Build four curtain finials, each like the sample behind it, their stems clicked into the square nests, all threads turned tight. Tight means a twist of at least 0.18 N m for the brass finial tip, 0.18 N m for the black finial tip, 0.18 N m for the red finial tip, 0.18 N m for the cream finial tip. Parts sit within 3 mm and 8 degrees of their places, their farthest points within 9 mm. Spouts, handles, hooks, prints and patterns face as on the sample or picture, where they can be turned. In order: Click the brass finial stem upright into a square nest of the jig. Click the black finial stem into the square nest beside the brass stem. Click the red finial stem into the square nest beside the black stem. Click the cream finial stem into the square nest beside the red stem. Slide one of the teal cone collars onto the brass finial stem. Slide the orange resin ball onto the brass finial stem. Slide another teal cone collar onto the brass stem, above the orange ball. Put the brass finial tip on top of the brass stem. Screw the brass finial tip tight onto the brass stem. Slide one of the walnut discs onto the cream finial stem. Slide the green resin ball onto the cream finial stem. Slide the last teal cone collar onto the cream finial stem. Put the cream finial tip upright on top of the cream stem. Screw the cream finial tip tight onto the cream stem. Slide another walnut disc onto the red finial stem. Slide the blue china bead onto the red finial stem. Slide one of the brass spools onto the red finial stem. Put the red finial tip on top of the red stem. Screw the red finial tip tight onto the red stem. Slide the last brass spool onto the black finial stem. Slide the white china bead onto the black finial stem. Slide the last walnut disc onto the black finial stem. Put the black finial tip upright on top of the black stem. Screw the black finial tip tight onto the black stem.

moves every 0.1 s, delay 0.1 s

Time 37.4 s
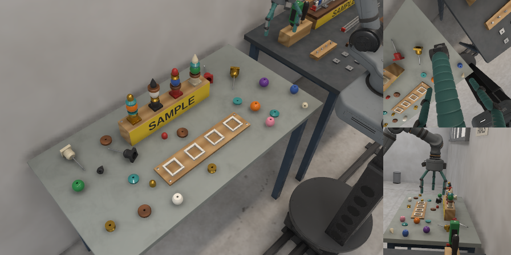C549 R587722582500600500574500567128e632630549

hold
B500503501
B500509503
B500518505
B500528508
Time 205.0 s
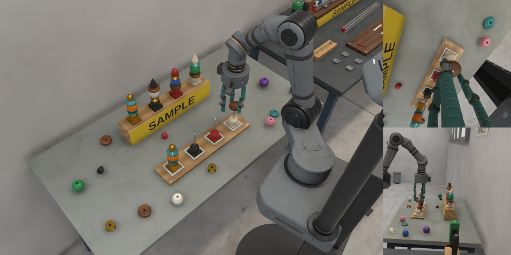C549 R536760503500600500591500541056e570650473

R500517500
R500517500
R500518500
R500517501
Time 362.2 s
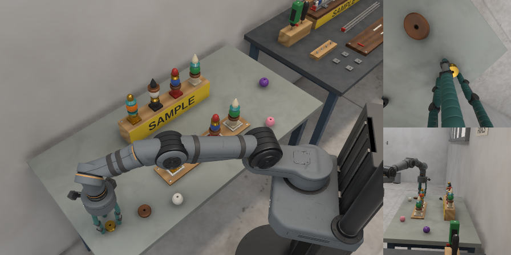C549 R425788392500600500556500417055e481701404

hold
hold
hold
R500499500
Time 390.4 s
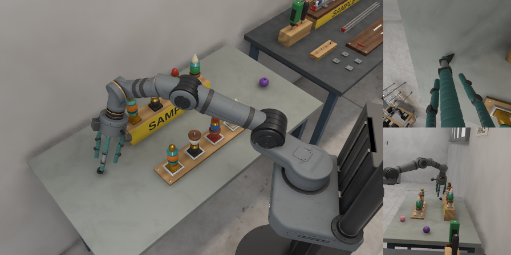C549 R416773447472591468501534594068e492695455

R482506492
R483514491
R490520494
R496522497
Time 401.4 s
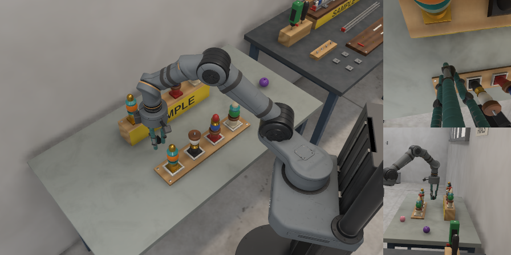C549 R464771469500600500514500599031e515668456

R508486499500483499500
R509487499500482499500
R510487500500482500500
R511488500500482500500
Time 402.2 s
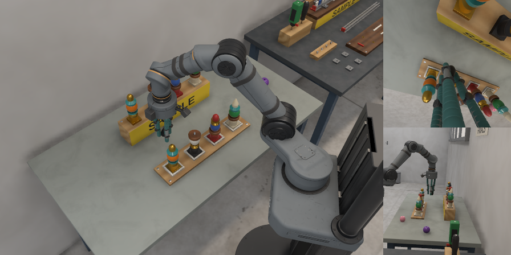C549 R472761469500600501463499593031e524661456

R514490499500483500500
R515491500500482499500
R514492500499482499500
R514492499499482500500
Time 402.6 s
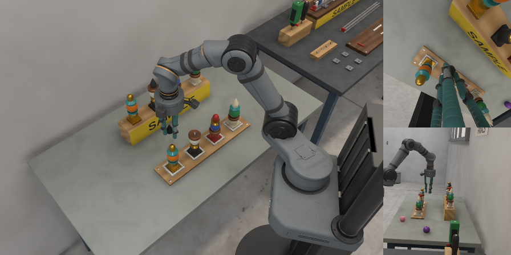C549 R479756468500600501436499577031e532657456

R515493499500482500500
R516494499500482500500
R516495500500482499500
R516496500500482499500
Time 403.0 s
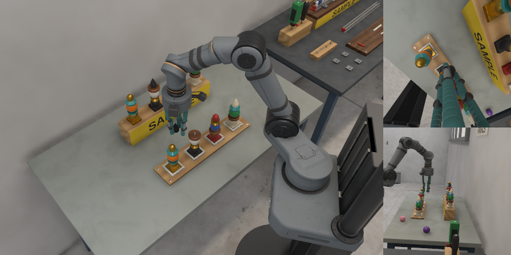C549 R486753468499600500418499557031e539654456

R516496500500482500500
R516497500500483500500
R517498499500483500500
R517498499500482499500
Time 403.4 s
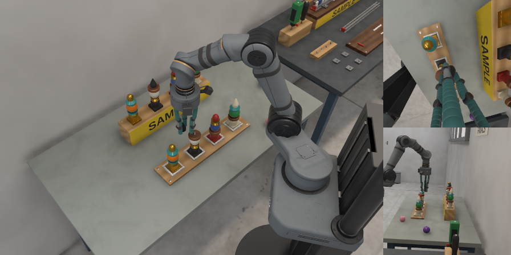C549 R492752468499600500407499536031e544652456

R518498499500482499500
R518499500500482500500
R516499500500483500500
R510499500500490500500
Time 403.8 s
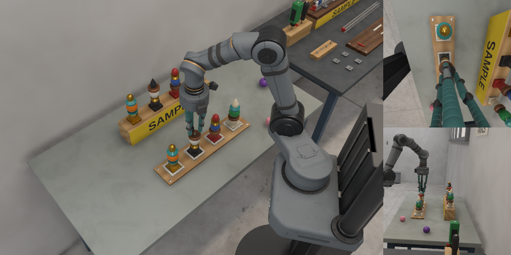C549 R501751468499600500400499505031e552650455

hold
hold
hold
hold
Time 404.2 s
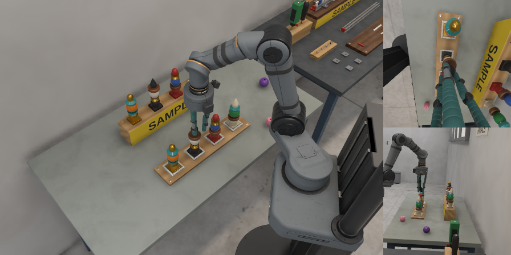C549 R502751468499600500400499500031e553650455

hold
R500500500
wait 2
R501501500
R501503500500500499500
R501505500
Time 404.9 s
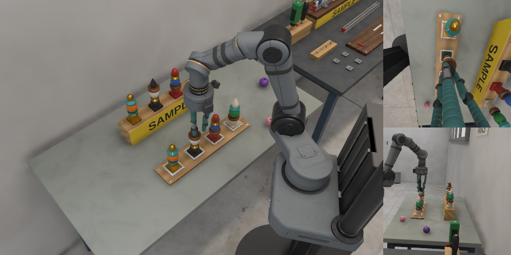C549 R503752468500600500400500500031e553650455

R500505500
R500505500
R501506500
R500506500e499504504
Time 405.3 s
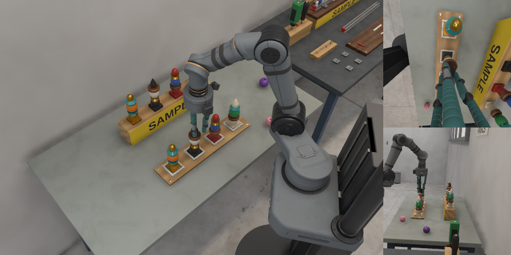C549 R503754468500600500400500500031e551650456

R500506500e499504503
R500505500
R500500500
hold
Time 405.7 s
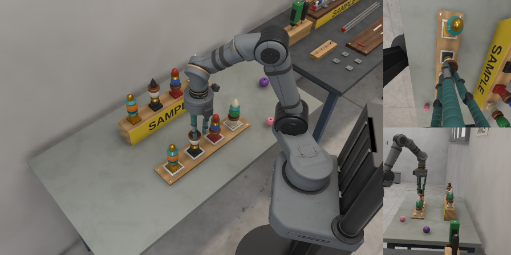C549 R503755468500600500400500500031e552651456

hold
hold
hold
hold
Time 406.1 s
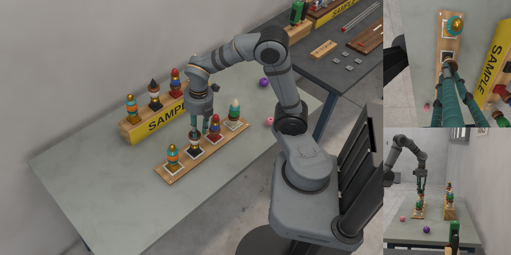C549 R503755468500600500400500500031e552651456

R500500500500500500510
R500500500500500500506
hold
hold
hold
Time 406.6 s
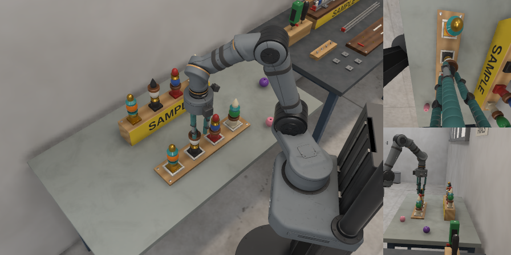C549 R503755468500600500400500500037e552651456

R496499500
R490498500
R491499500
hold
R500500500500500501500
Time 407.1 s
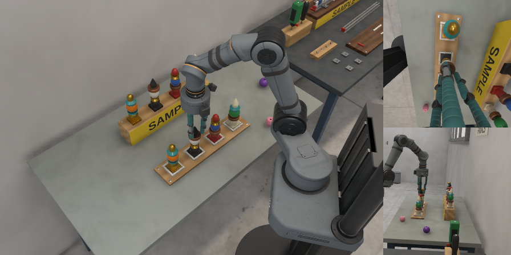C549 R499755468500600500400500500037e549652456

hold
hold
R500500501500522500484
R500500501500545500500
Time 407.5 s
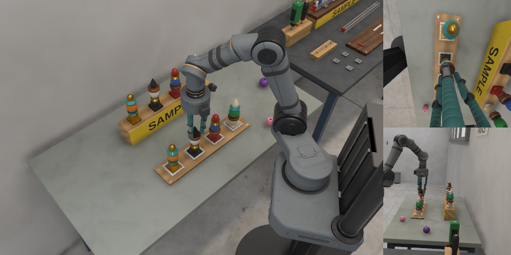C549 R500755468499600500400499504037e550651456

R500500500500553500500
R500500499500553500500
R500500500500553500500
R500500500499553500500
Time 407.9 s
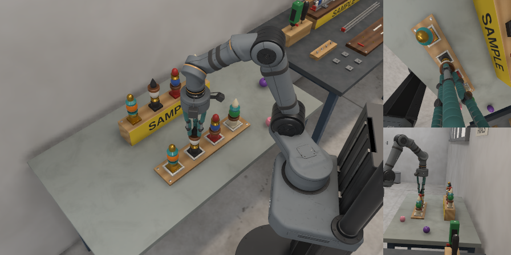C549 R500755468499600501426499567025e549651456

R500500500499553500494
R500500500500552499500
R500500500500553499500e499500501
R500500500500553500500
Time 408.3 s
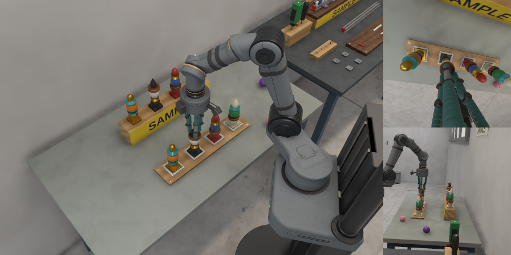C549 R500755468500600500506500600025e548650455

R500500500500553500500
R500500500500553500500
R500500500500553500500
R500500500500553500500
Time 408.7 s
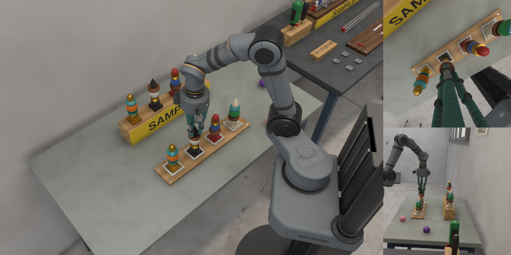C549 R500755468500600500576500565025e547650454

R500500500500552500500
R500500500500553500500
R500500500500553500500
R500500500500553500500
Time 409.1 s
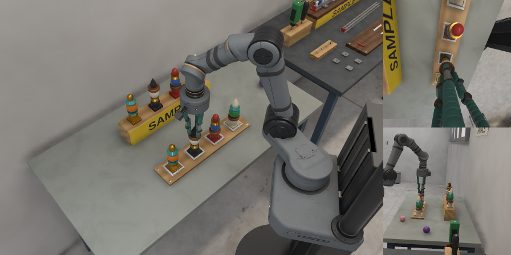C549 R500755468500600500600500490025e547649453

R500500500500552500500
R500500500500553500500e500500500
R500500500500553500500
R500500500500553500500
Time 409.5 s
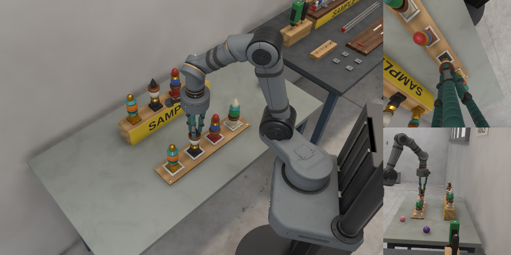C549 R500755468500600500570500429025e546649452

R500500500500553500500
R500500500500549500500
R500500500500530500500
R500500500500511500500
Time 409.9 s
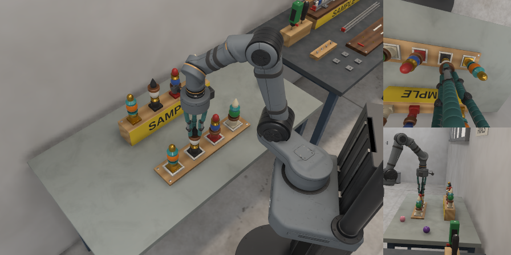C549 R500755468500600500494500400025e546648450

hold
hold
R500500500500488500510
R500500500500474500508
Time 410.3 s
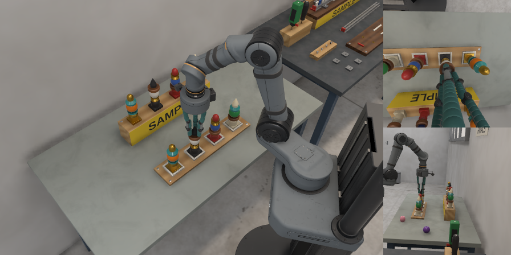C549 R500755468500600500492500400025e546648450

R500500500500461500500
R500500500500451500500
R500500500500447500500
R500500501500447500500
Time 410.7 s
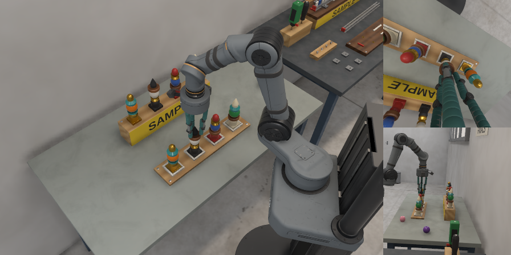C549 R500755468500600500553500415033e546649452

R500500501500447500500
R500500500499446500500
R500500500499446500500
R500500500500447500500
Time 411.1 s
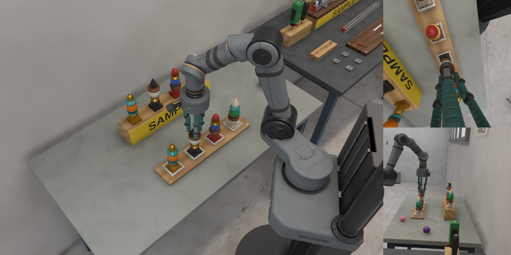C549 R500755468500600500598500480033e547649453

R500500500500447500500
R500500500500447500500
R500500500500446501500
R500500500500446501500
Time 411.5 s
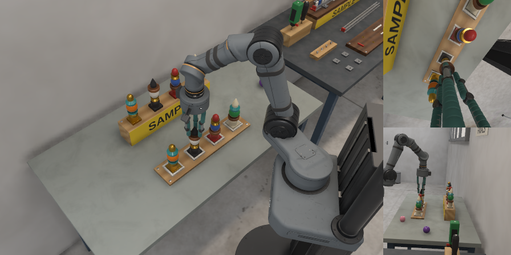C549 R500755468500600500582499557033e547650454

R500500500500447500500e503503505
R500500500500447500500
R501500500499447500500
R500500500500447500500
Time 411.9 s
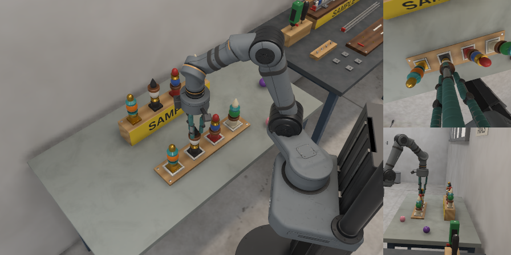C549 R500755468500600501525499597033e548650455

R499501500500447500500
R500500500500446500500
R500500500500446500500
R500500500500447500500
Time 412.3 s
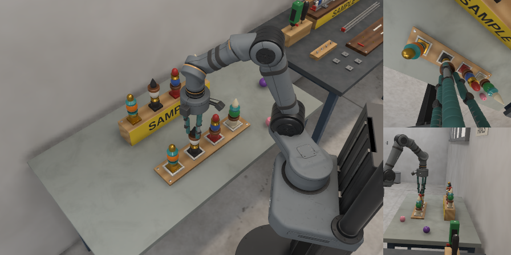C549 R500755468500600500438500579033e549651456

R500500500500447500500
R500500500500447500500
R500500500500447500500
R500500500500446500500
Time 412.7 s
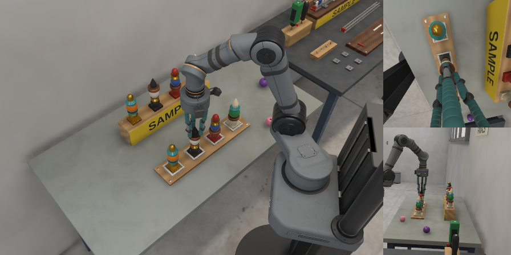C549 R500755468500600500400500510033e549651456

R500500500500447500500
R500500500500450501500
R500500500500469501500
R500500500500489500500
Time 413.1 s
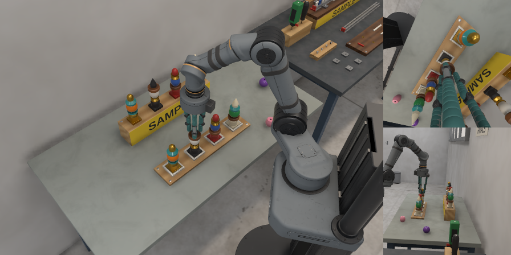C549 R500755468499600499420499440033e550651457

R500500500
hold
R500500500501502500488
R500500500500512500500
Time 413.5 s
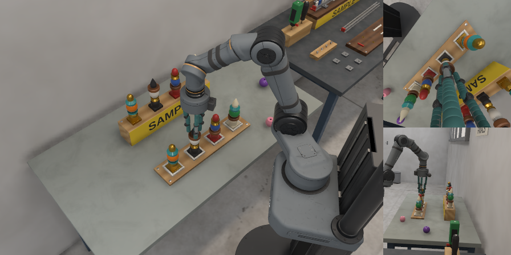C549 R500755468500600500422500437033e549651457

R500500500500525500500
R500500500500539500500
R500500500500549500500e501501501
R500500500500552500500
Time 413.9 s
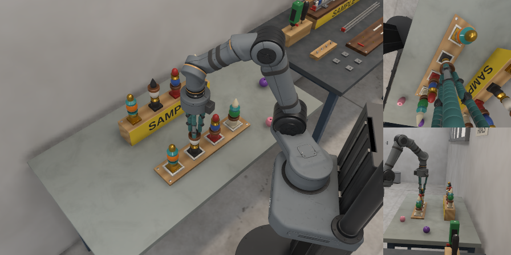C549 R500755468500600500403500477025e549651457

R500500500500554500494
R500500500500554500500
R500500500500554500500
R500500500499554500500
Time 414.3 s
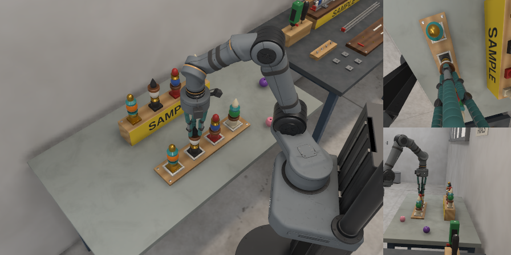C549 R500755468500600501416499554025e549651456

R500500500500554500500
R500500500500553500500
R500500500499554500500
R500500500500553500500
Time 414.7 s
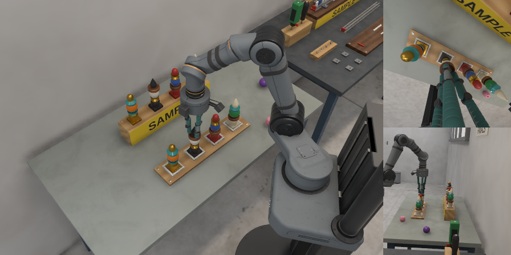C549 R500755468500600500482500598025e548650455

R500500500500553500500
R500500500500554500500
R500500500500554500500e500501501
R500500500500553500500
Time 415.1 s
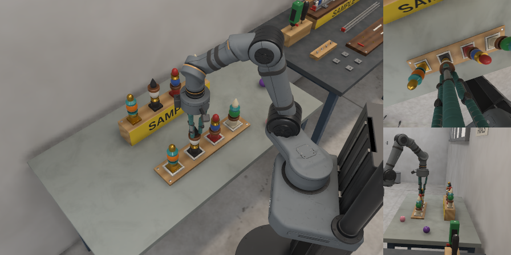C549 R500755468500600500559500581025e548650455

R500500500499553500500
R500500500500554500500
R500500500500554500500
R500500500500553500500
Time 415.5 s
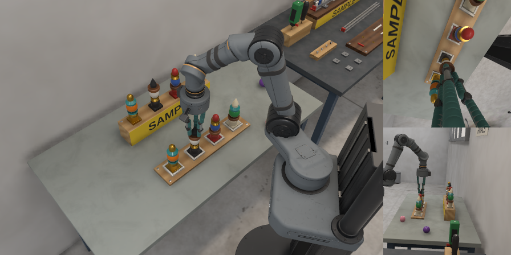C549 R500755468500600500599500513025e547649454

R500500500500553500500
R500500500500554500500
R500500500500554500500
R500500500499553500500
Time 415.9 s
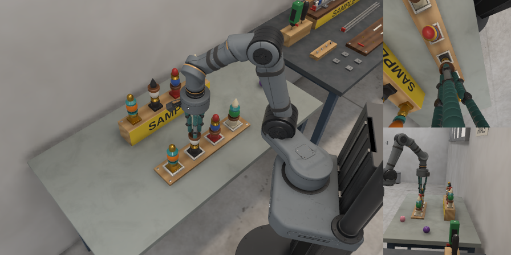C549 R500755468500600500584500445025e547649453

R500500500499553500500
R500500500500554500500
R500500500500550499500e499500498
R500500500500531499500
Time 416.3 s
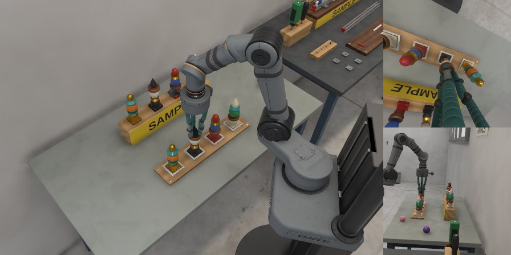C549 R500755468499600500518500402025e546648451

R500500500500510500500
R500500500500502500500
hold
hold
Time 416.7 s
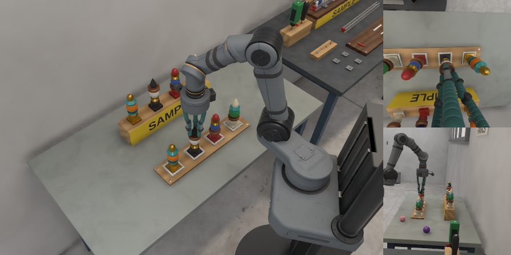C549 R500755468500600500490500401025e546648451

R500500500500487500510
R500500500500473500506
R500500500500461500500
R501500501500452500500
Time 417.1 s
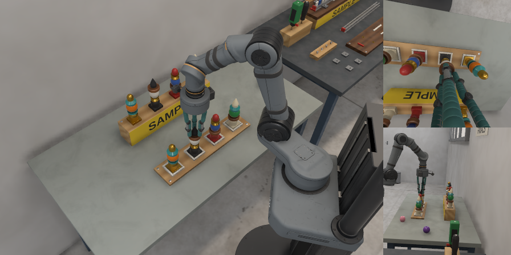C549 R500755468500600500517500401031e546649451

R500500500500448500500
R500500500500447500500
R500500500500447500500
R500500500500446500500
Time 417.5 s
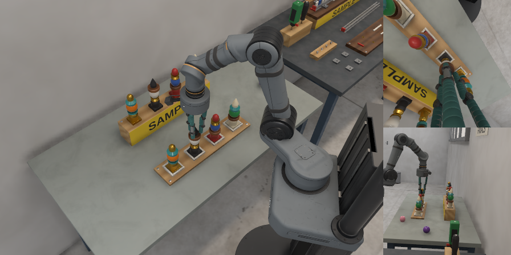C549 R500755468500600500581500442031e547649453

R500500500499446500500
R500500501499446500500
R500500500500446500500
R500500500500446500500
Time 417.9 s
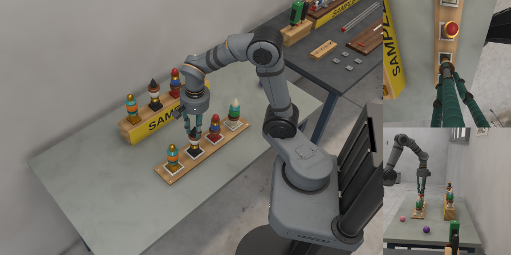C549 R500755468500600500598500520031e547650454

R500500500500447500500
R500500500500447501500
R500500500500447501500
R500500500500447500500
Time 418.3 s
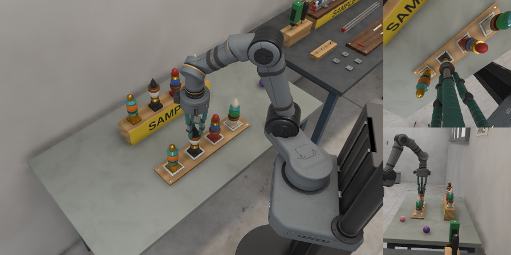C549 R500755468500600500553500585031e548650455

R500500500500447499500
R500501500500446499500
R500500500500446500500
R500500500500447500500
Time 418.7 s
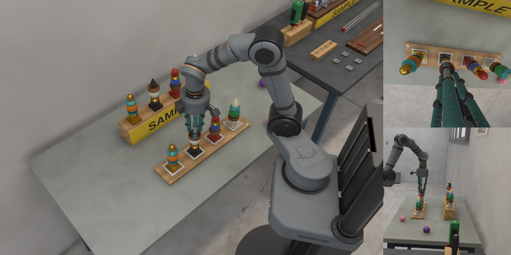C549 R500755468500600501475499597031e548650455

R500500500500447500500
R500500500499446500500e503503504
R500500500499446500500
R500500501500446500500
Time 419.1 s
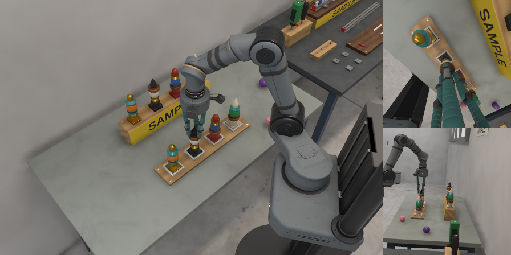C549 R500755468500600500418500557031e549651456

R499500500500447501500
R499500499500447500500
R501500500500447500500
R501500501500450500500
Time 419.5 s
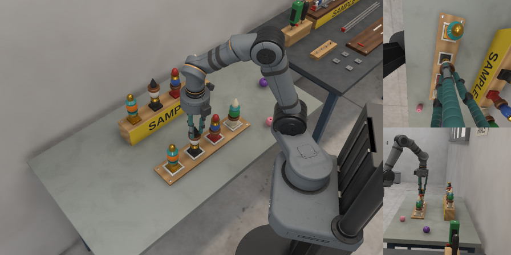C549 R500755467500600500405500470031e549652457

R500500500500469500500
R499500500500489500500
hold
R500500500
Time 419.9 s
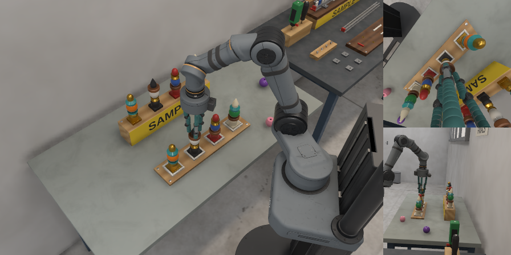C549 R500755468500600500423500436031e549652457

R501500500500502500490
R500500500500512500500
R500500500500525500500
R500500500500539500500
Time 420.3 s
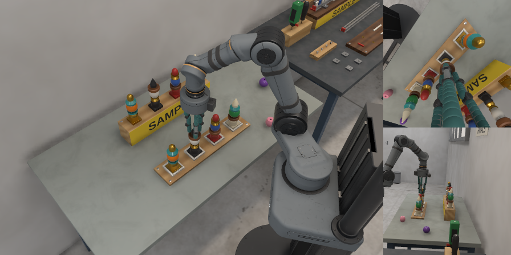C549 R500755468500600500415500447025e549652457

R500500500500549500500
R500500500500553500494
R500500500500553500500e501501501
R500500500500553500500
